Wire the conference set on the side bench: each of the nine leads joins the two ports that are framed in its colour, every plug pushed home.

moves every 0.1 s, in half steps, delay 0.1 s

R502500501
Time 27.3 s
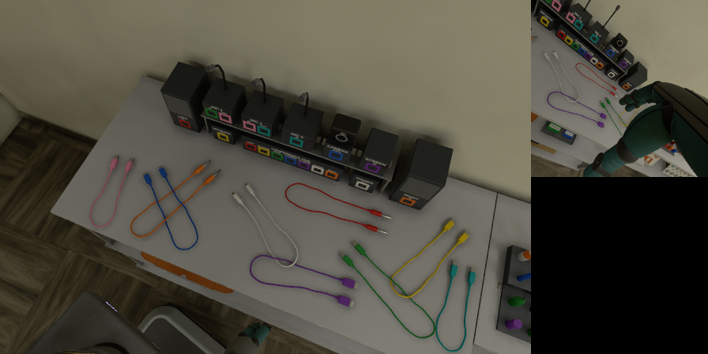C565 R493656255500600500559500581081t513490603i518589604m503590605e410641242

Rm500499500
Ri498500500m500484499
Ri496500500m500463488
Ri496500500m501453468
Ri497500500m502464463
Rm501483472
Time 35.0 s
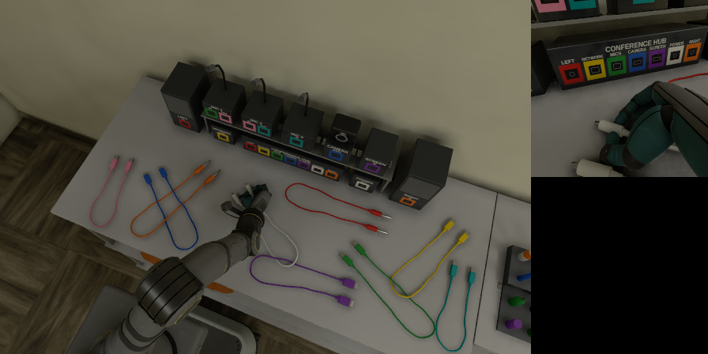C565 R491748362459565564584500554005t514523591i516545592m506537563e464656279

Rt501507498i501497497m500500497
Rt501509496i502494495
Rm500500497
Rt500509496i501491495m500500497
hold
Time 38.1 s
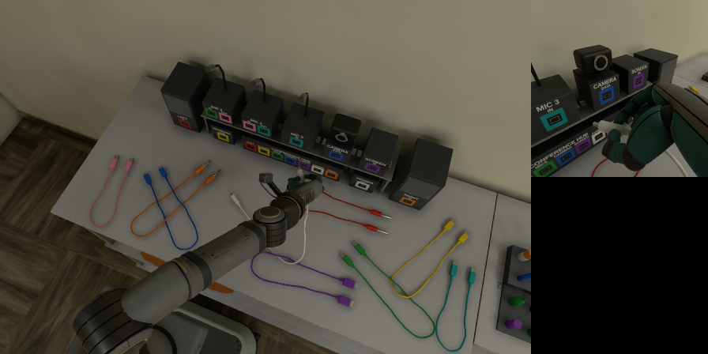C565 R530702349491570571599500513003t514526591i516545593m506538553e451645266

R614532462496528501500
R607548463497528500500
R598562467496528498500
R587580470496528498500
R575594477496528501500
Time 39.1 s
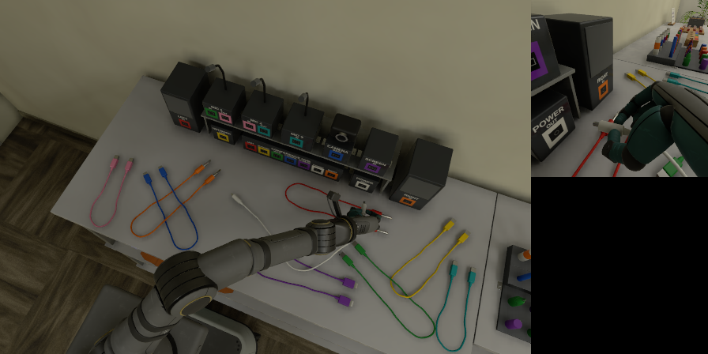C565 R566734341519574564596501471003t514526591i516545593m506538553e467667291

R496540568498514497500
R499522553
R502512536499504498500
hold
hold
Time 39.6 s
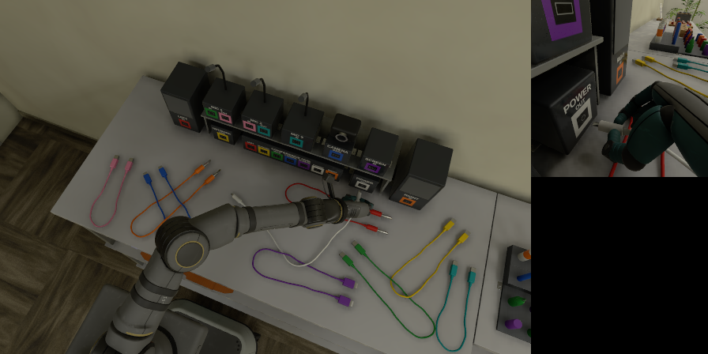C565 R566742353524575561593500463003t514526591i516545593m506538553e462680305

hold
hold
hold
R500498500503504498500
R500496500506510498500
R498496501508512497500
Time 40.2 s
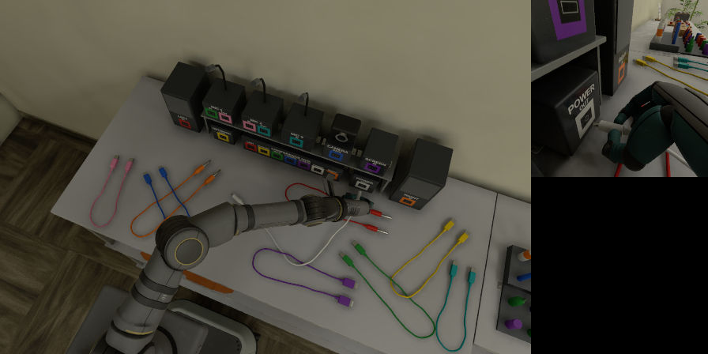C565 R566742353527574562592500460003t514526591i516545593m506538553e461681306

R497496502506512498500
R500498503
R502498506502504499500
R503500508
R503498508
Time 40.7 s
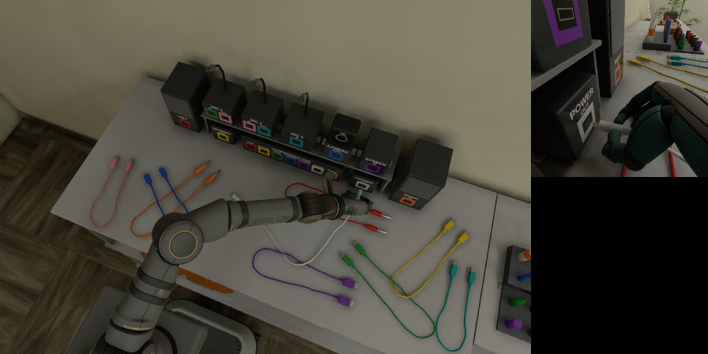C565 R566741354531572562590500456003t514526591i516545593m506538553e458684309

R503498508
R503500508
R503500508
R503500508
hold
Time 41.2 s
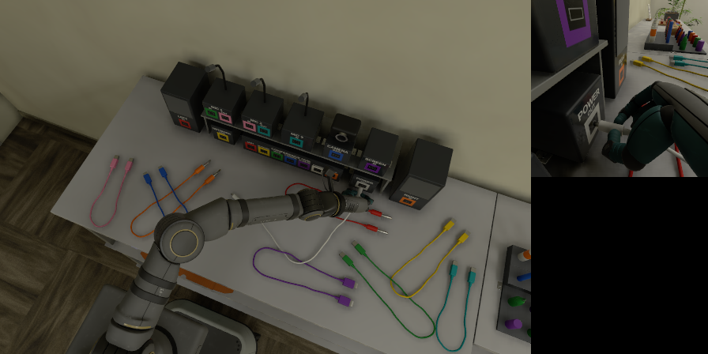C565 R567741356531572562590500455003t514526590i516545593m506538553e458686310

hold
hold
R501500502502500499500t503517491i504484488
R501500502503500498500
R502500506i504483488
R502502509t503518490
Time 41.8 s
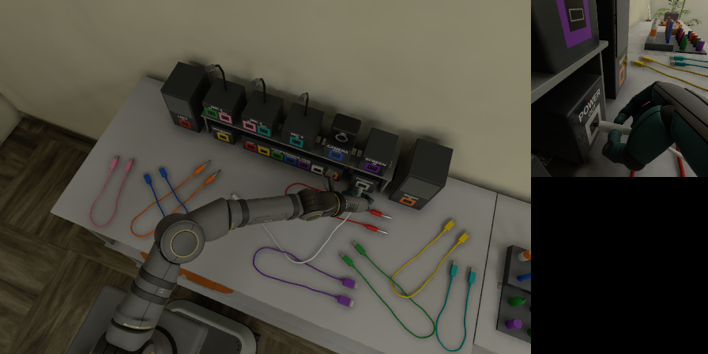C565 R567741356532571563590500455003t514526590i516545593m506538553e459686309

R503502510
R501500512
R502500513
R502500513
R502500513
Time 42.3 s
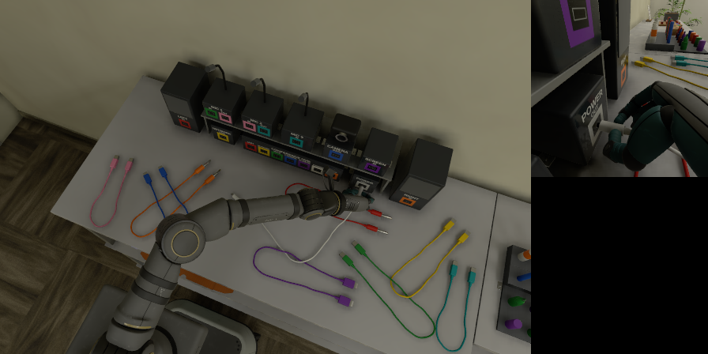C565 R568741357532571563589500455002t513527590i515545593m506538553e459688310

hold
hold
hold
hold
hold
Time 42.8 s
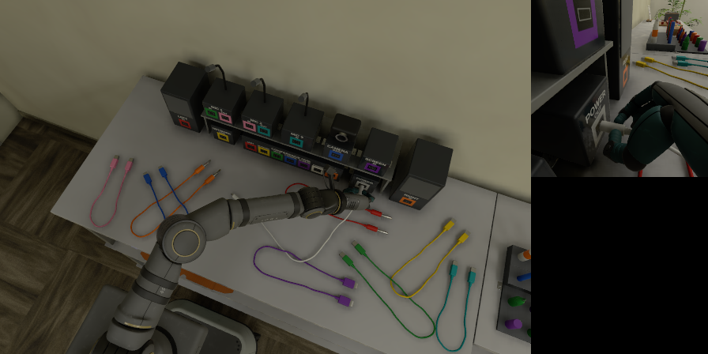C565 R568741358532571563589499455002t513527590i515545593m506538553e459688310

hold
hold
hold
hold
R500500503
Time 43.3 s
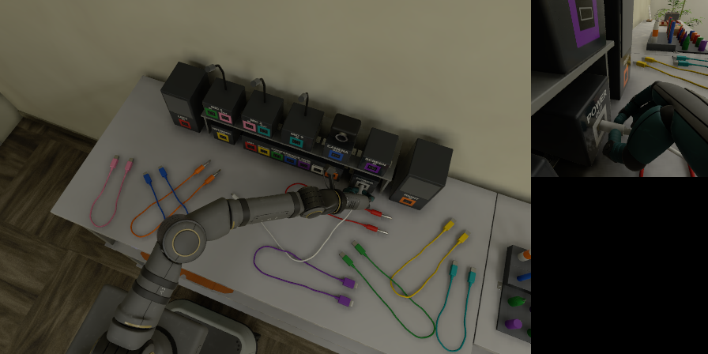C565 R568742358532571563589499455002t514527590i515545593m506538553e459689310

R500500500t502513494i503486491
Rt501505498i501495497
Rt500499500i500501500
Rt500499500
Rt500498500i500502500
Rt500497500i500502500
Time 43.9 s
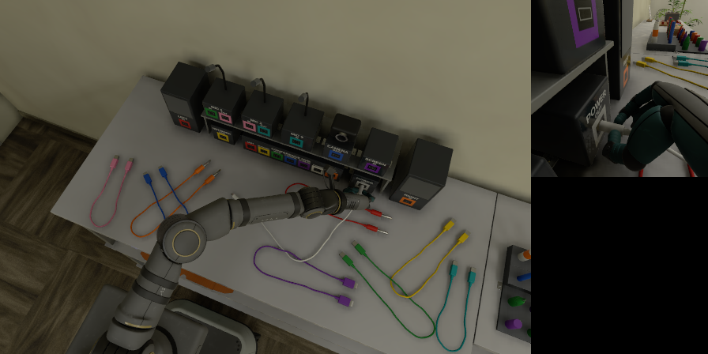C565 R568742358532571563590499455004t514526591i515547593m506538553e459688310

Rt500494501i499507500m500500501
Rt500496500i499510499m500499505
Rt501499500i499507499
Rt501503500i500502499m500500505
Rt501503500m500500505
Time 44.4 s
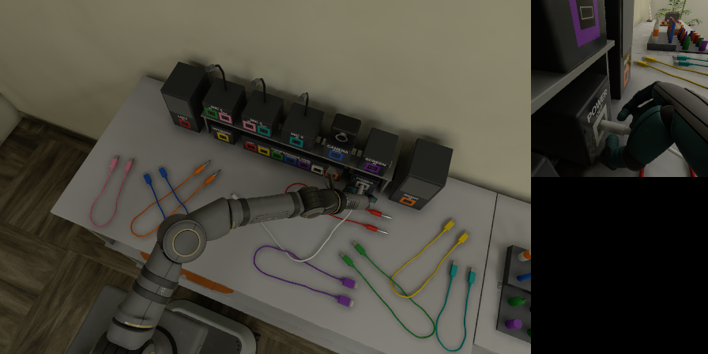C565 R568742358532571563590499455013t514521591i514556592m506537557e459688310

hold
R502496499m500499503
R498482494m499500502
R498466487m499500502
R508460477m500500501
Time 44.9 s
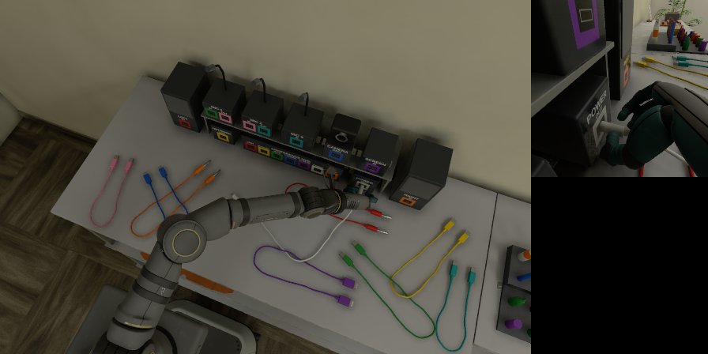C565 R568740357532571563590499455009t515524591i515555592m505537562e458686309

R523464470
R542476466
R551484465
R549492471
R536496478
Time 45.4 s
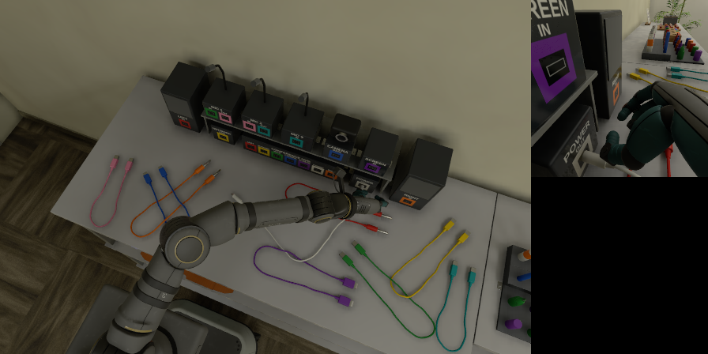C565 R575734351532571563590500455009t515524591i515555592m505537563e465684305

hold
R508500497
hold
hold
hold
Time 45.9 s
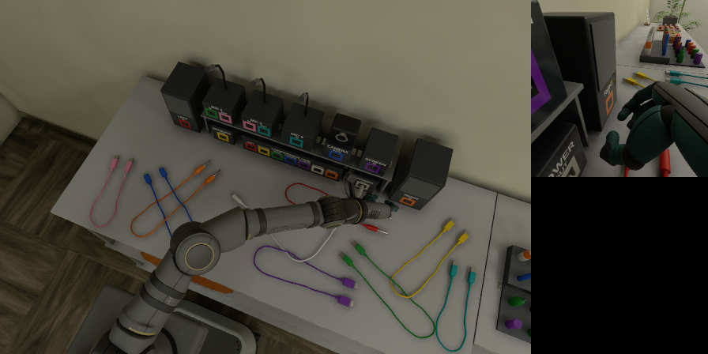C565 R578734349532571563590500455009t515524591i515555592m505537563e467685304

hold
Rt500498503i499503504m500500503
Rt500489511i500514512m499504519
Rt499477514i502526513m499523536
Rt501471510i505528508m499544538
Rt499477503i505519501m500547524
Rt499487499i504509499m502532507
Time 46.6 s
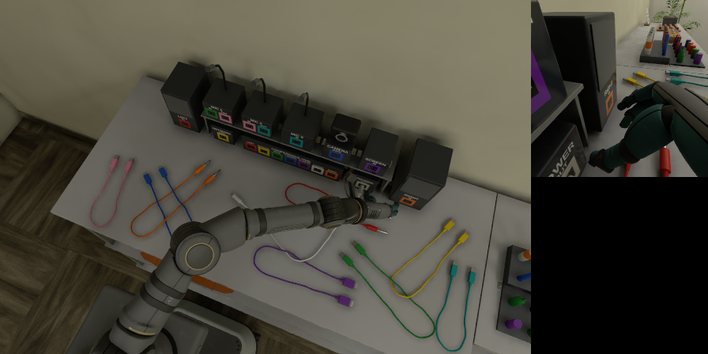C565 R578734349532571563590500455071t515496605i518586605m504573605e467685304

Rt498494498m501516499
Rm501507499
R499498498t499503501i500498501m500497500
R490498500t500509501i500492500m500489500
R478496501501498502500t500514501i500488500m500488500
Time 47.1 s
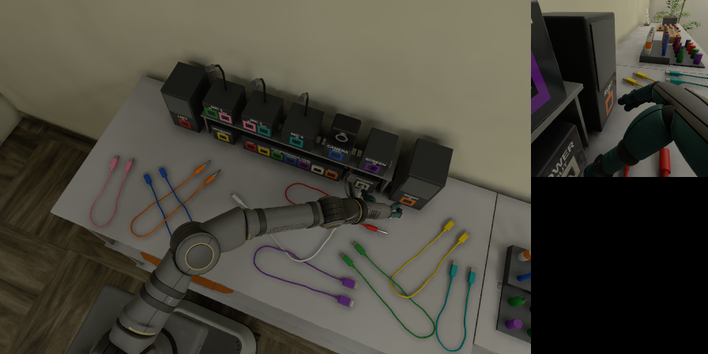C565 R578734349532571563589500455078t513493604i520585606m505584605e467684304

R471496504501496502500t500513500i500489500m500488500
R470496503500494500500t500510500i500489500m500488500
R470496503500494500500t500511500i500487500m500488500
R468496504500494500500t500514500i500488500m500488500
R468496504t500512500i500488500m500488500
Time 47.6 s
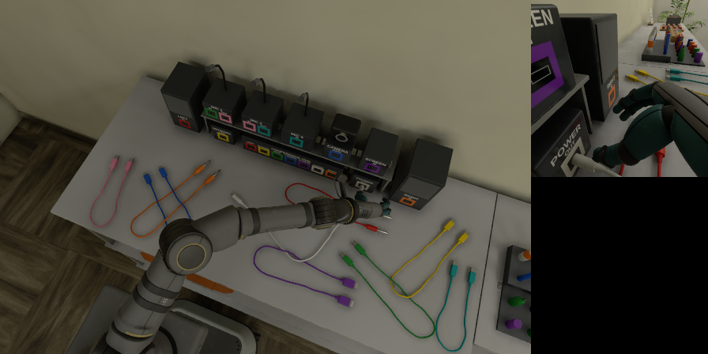C565 R571733349529570565591500459040t513512605i520565605m505565605e463677303

R468496504498494501500t500510500i500489500m500490500
R470496503498494501500t500503500i500495500m500495500
R472496503t500504500i500496500m500497500
R481502502500496500500t500501500i500499500m500499500
R490508503t500508498i500495499m500496499
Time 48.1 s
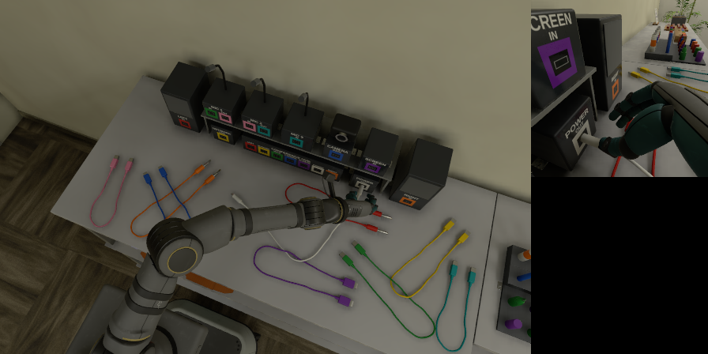C565 R565732350527571565593500462022t513521605i520556606m505556605e460671301

R500510503t500502500i500499500m500499500
R502510503t500507498i500496499m500497499
R502510503t500499500i500501500m500501500
R501510502
R501510502t500497501
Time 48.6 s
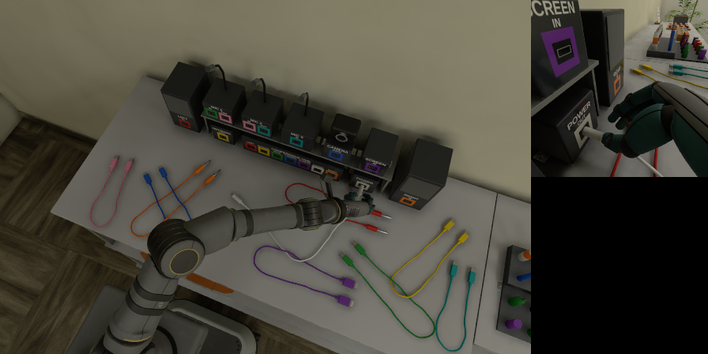C565 R565735351526571566593500463016t513525604i520553605m505554605e461671300

R501510504
R501510504
R502510503
R501510502
R501510502
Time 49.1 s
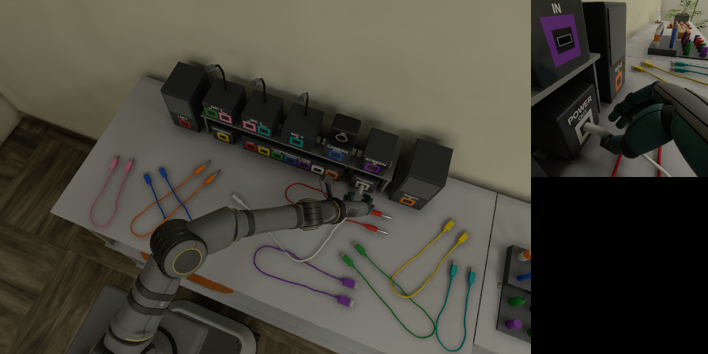C565 R565737352526571566593500463018t513524604i520554605m505555605e462673301

R501510502
R501510502
R501508502
R501506502
R501504502
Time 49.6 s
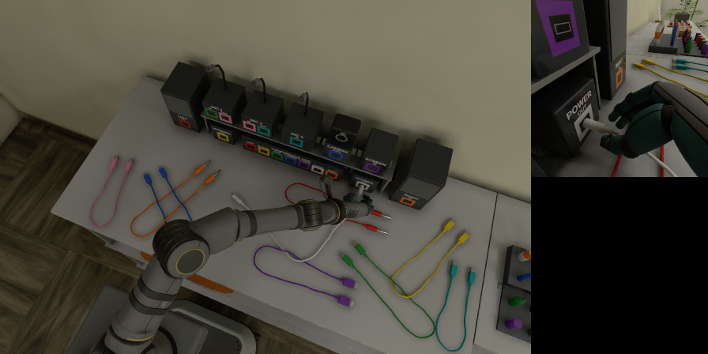C565 R565739352526571566593500463018t513524604i520554605m505555605e463674301

R500502500
hold
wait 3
R498500501t500503500i500498500m500498500
Rt500505500i500496500m500496500
Rt500505500
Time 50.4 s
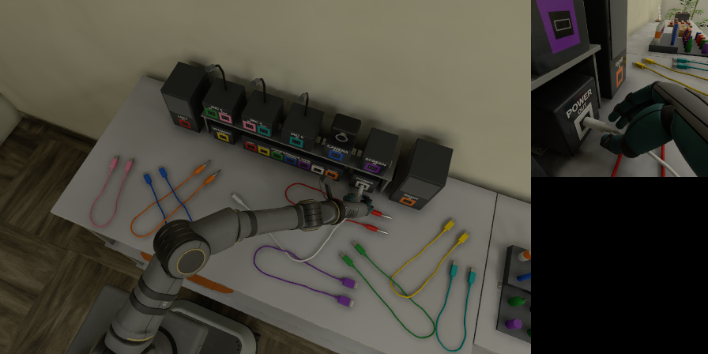C565 R565740352526571566593500463014t513526604i520553605m505553605e463674301

Rt500505500i500496500m500496500
Rt500504500i500496500m500496500
Rt500504500i500496500m500496500
Rt500504500i500495500m500496500
Rt500505500i500495500m500496500
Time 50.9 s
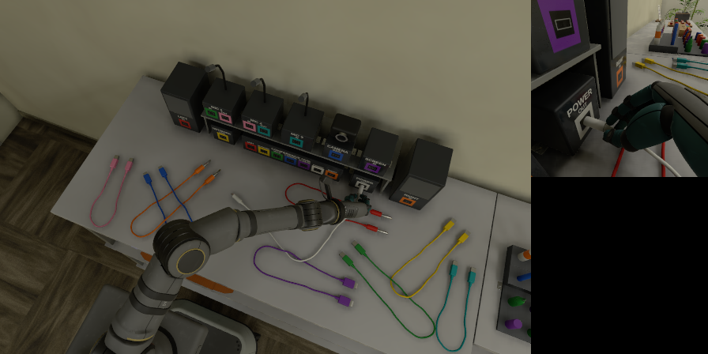C565 R565740352526571566593500463003t513531605i520547606m505547605e463674301

Rt499500500m500496500
Ri500500499m500496500
Rm500495500
Rm500495500
Rt500501499m500494499
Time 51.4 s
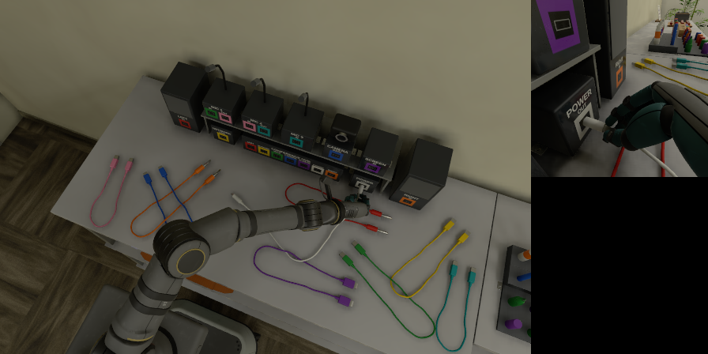C565 R565740352526571566593500463001t513531605i520547605m505543606e463674301

Rt501508498i499497500m500497498
Rt501517494i498493498m499494495
Rt501518494m499493495
Rt502520492i498491496m499491494
R500498500t503522490i498490495m499490494
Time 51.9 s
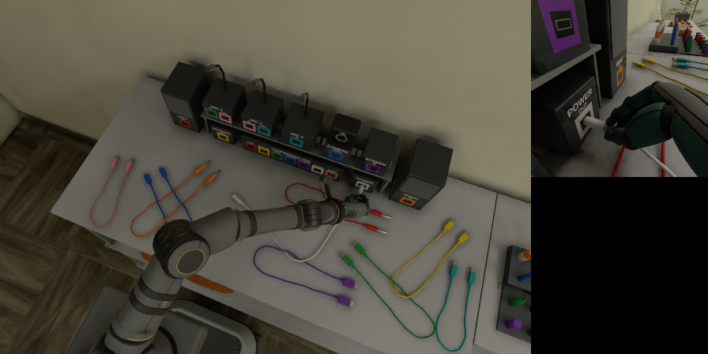C565 R565740352526571566593500463000t513533604i519546605m506542605e463674301

R500496503t503524489i498489495m498489494
R499494506
R500496510t503523489
R502498516t503526487i497487495m497488493
R502498519t504529485i497486494m497486492
